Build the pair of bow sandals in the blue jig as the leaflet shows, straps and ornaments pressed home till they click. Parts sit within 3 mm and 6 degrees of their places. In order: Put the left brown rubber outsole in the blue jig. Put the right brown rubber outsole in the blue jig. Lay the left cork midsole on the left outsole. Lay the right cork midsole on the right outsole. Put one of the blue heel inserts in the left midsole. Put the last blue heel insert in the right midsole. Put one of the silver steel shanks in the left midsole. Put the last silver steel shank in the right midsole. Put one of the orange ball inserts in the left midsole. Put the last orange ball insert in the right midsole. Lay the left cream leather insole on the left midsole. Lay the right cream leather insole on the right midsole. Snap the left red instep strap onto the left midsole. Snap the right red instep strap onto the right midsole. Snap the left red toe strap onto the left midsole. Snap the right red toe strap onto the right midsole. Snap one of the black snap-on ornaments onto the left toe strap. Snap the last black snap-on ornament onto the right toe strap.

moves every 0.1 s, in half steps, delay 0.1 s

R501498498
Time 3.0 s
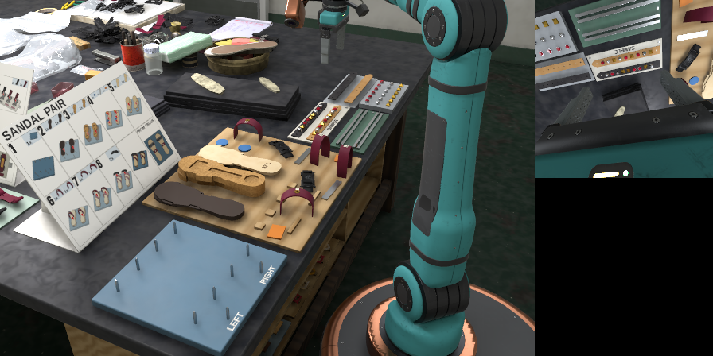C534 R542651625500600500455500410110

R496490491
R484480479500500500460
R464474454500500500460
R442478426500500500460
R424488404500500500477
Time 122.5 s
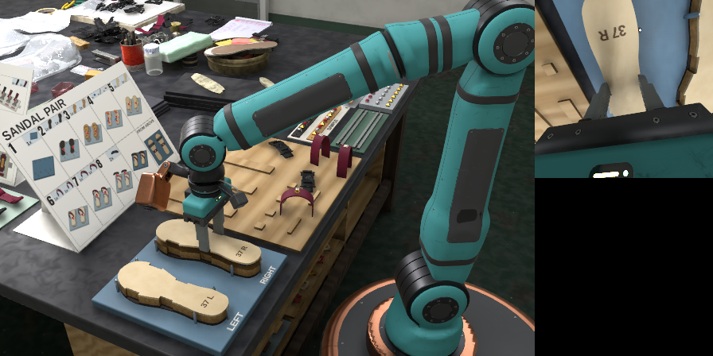C534 R465692474500600500454500411047

R502512500
R502510500
R500510500
hold
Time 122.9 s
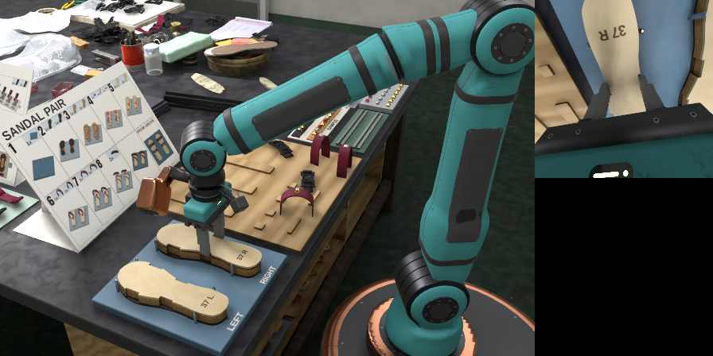C534 R465695474501600500455501411047

hold
hold
R502500500500500500510
R502500500500500500508
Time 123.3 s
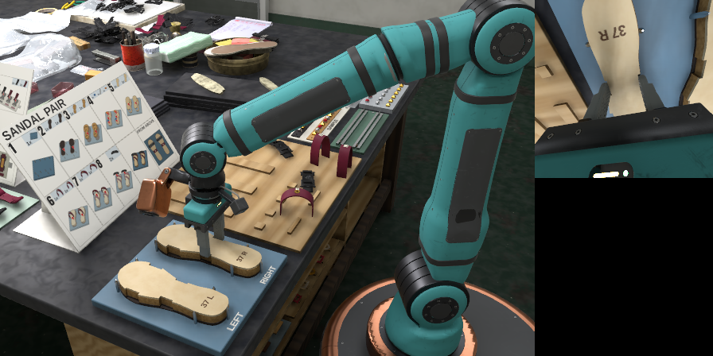C534 R465695474500600500455500411057

hold
hold
R502494501
R502484501
R505468503500502502494
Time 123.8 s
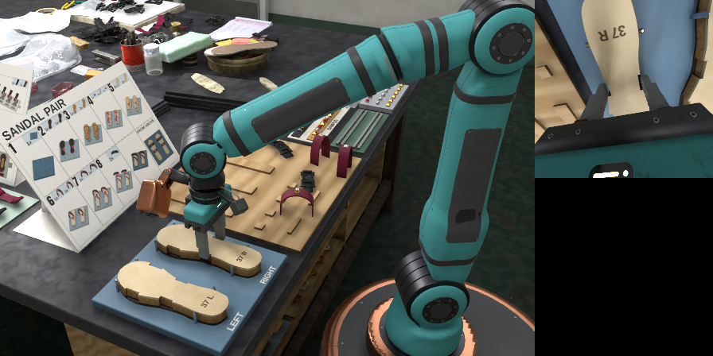C534 R465695474501600500455500411055

R516450513500508502500
R530436530500516500494
R557432556500528500500
R578436579500540500500
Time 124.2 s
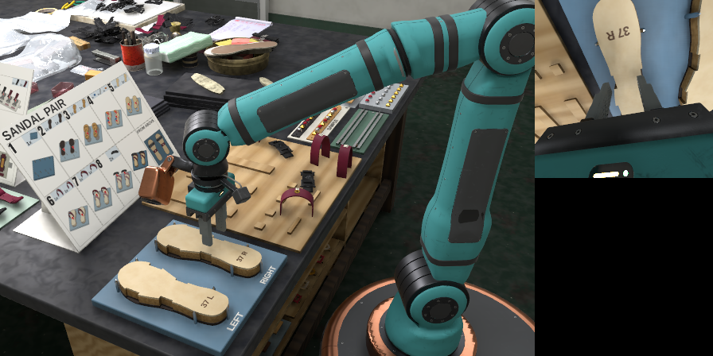C534 R468686478500600500449500414043

R596446595500550500500
R600456603500552500500
R603466604502554500500
R603472604502554500500
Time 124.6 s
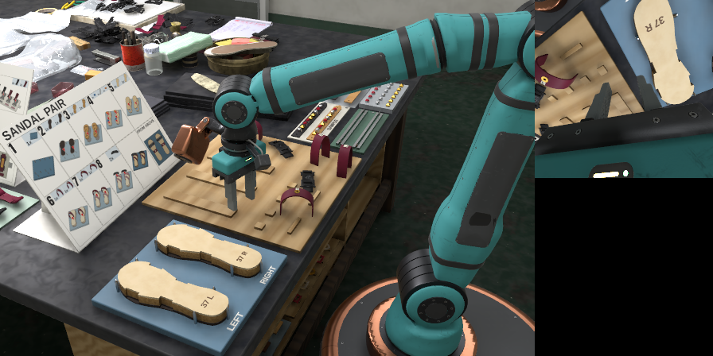C534 R484677495499600499426499433043

R605478606501556498500
R605480606501554498500
R602484602501554498500
R599488599502552500500
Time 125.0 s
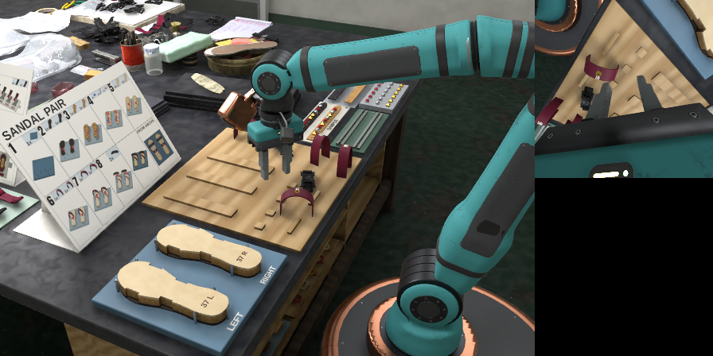C534 R503673514499600499407499463043

R594492596504550499500
R594494594503548497500
R594498594503548497500
R594500594501548498500
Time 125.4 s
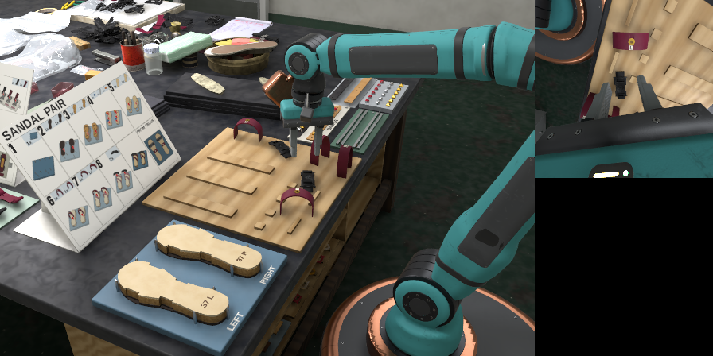C534 R520672531499600499400499494043

R591504592501548498500
R588510589501546498500
R581516583503542497500
R566522566503534497500
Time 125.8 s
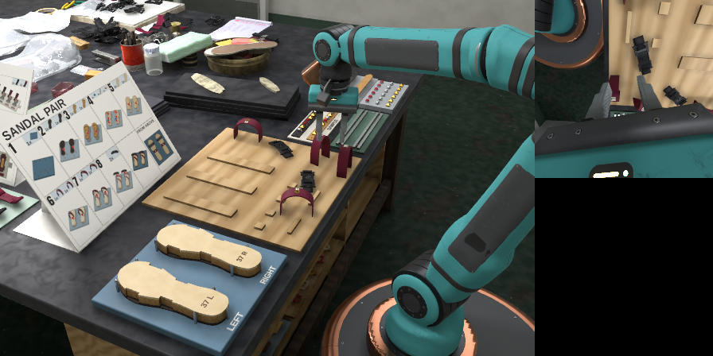C534 R536673547499600499403499524043

R547524548501524498500
R528522528501514498500
R516518515
R508510506
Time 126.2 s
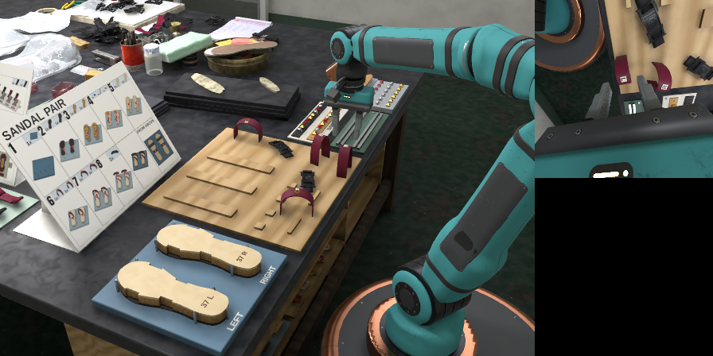C534 R544677555499600499407500538043

hold
hold
R502498500500502500500
hold
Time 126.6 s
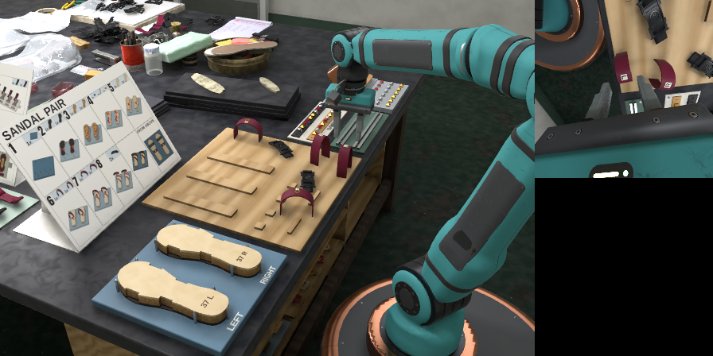C534 R545678556500600500407500538043

hold
R500514498
R499530496500500502500
R499540496
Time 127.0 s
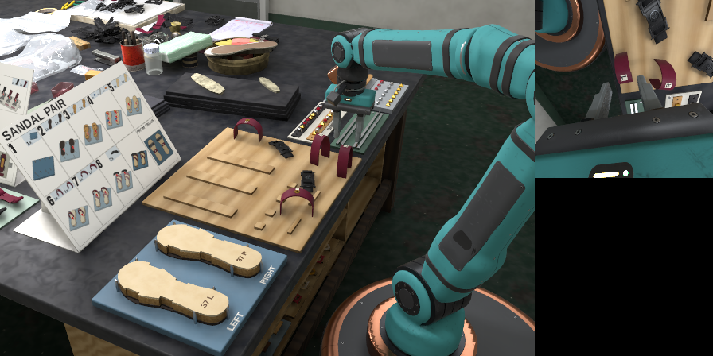C534 R545680556500600500408500538043

R500538498
R500528500
R502518500
hold
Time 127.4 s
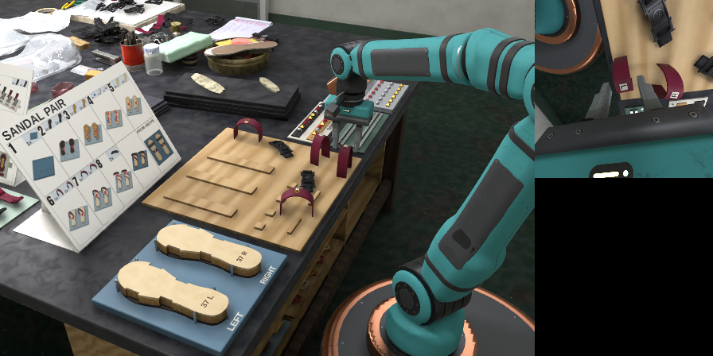C534 R544686555499600500408499538043

R502502500500500500460
R502500500500500500460
R502500500500500500470
hold
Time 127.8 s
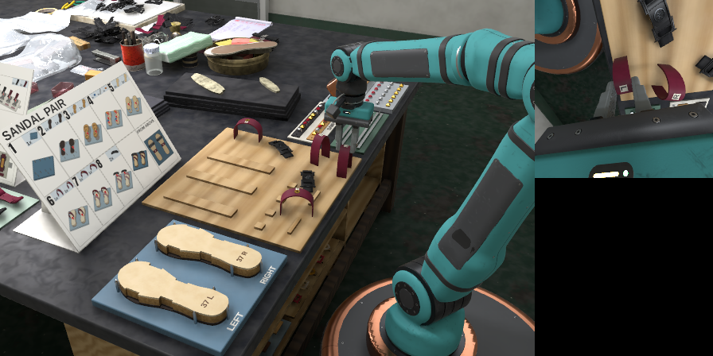C534 R544687555499600500408499538025

R502496500
R502486500
R499470496
R490452486
R476438469
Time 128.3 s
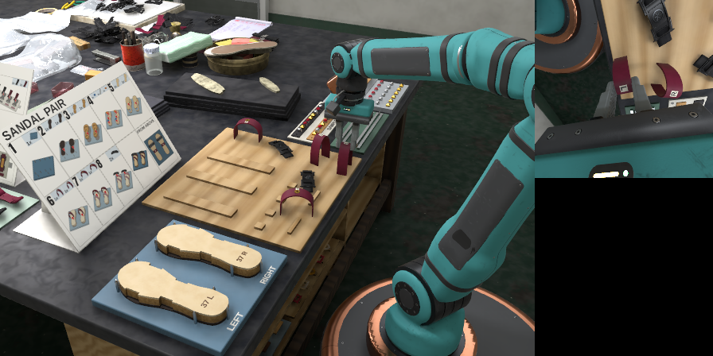C534 R544682555499600500408500538025

R452436442500502500500
R432438418
R422452404
R419460401499502502500
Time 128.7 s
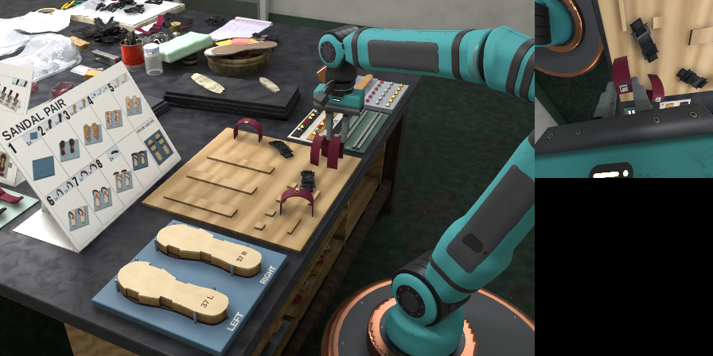C534 R533671542500600501408500539025

R419470401
R417476401
R417480399498502500500
R415482400
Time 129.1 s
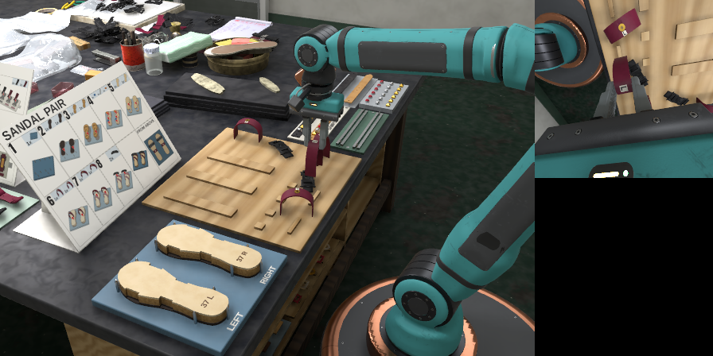C534 R518667524500600501408500540025

R414486398496502501500
R412488396497502503500
R411490394
R409492391499504502500
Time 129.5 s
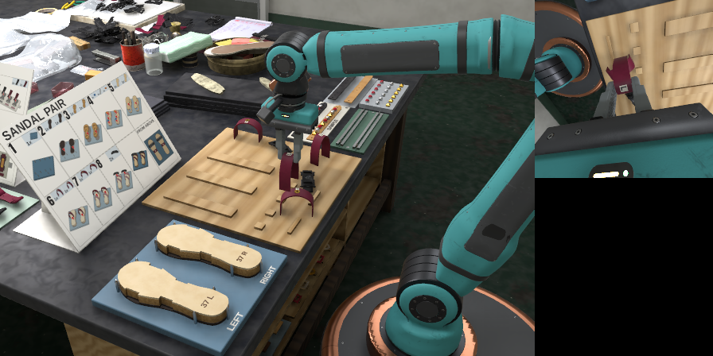C534 R502664506500600501409499541025

R408496389
R406496390
R408500389496502501500
R406502388
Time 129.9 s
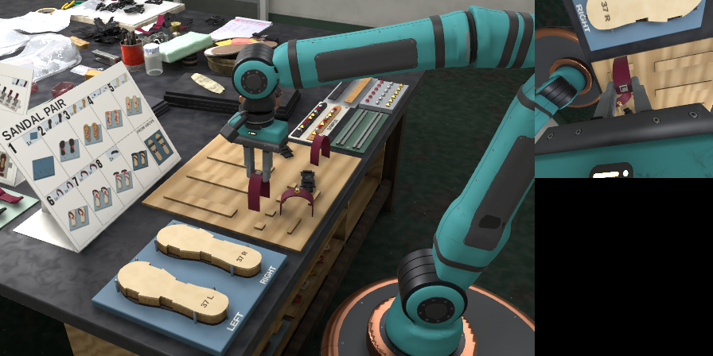C534 R485664486500600501410499543025

R406504388496502501500
R408508387498502500500
R408512389498502500500
R408516389498502500500
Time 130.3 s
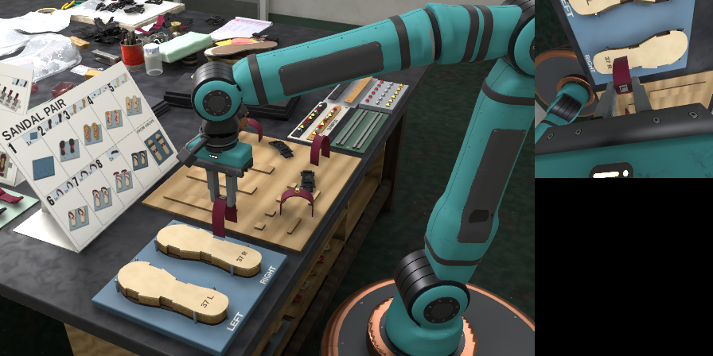C534 R468665466500600501410499544025

R410522395498502500500
R418528403498504500500
R432532418
R450534440
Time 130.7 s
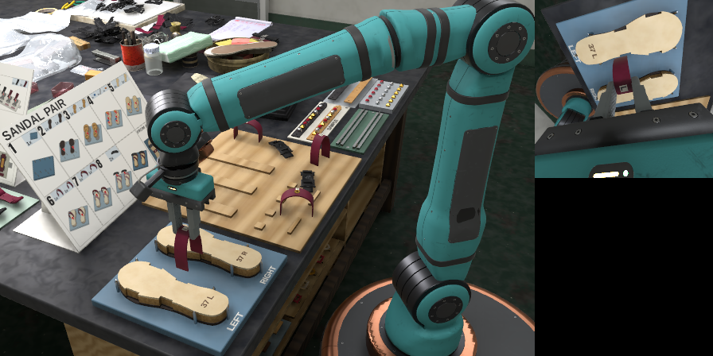C534 R453670449500600501411500546025

R467534461
R482528480
R494518491
R500508498
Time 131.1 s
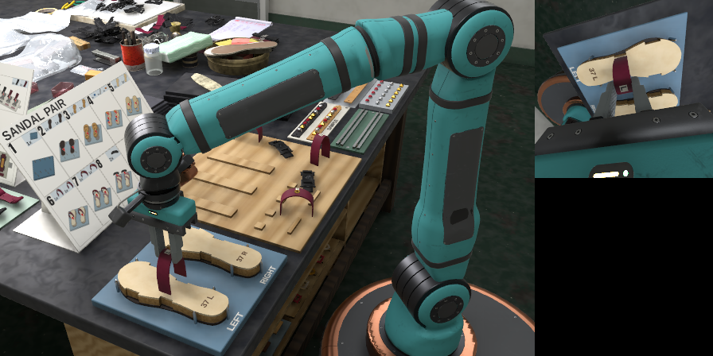C534 R448675443500600500411500546025

hold
hold
hold
R504502499
R506506499
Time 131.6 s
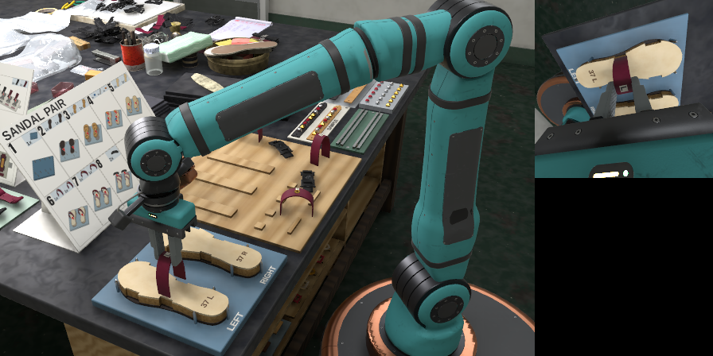C534 R448676443500600500411500546025

R506510499
R504510501
R502514501
R502520501
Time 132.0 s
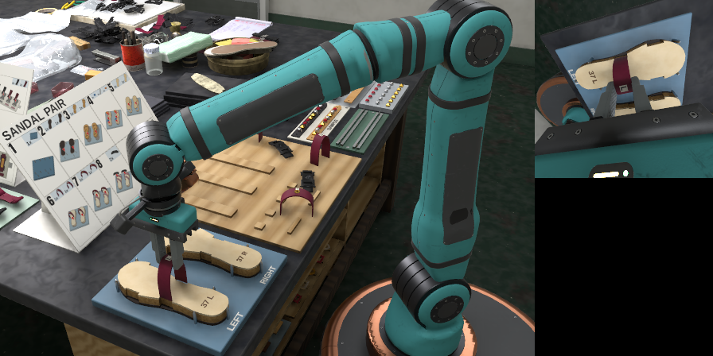C534 R449678443500600500411500546025

R502524501
R502526500
R502526500
R502526500
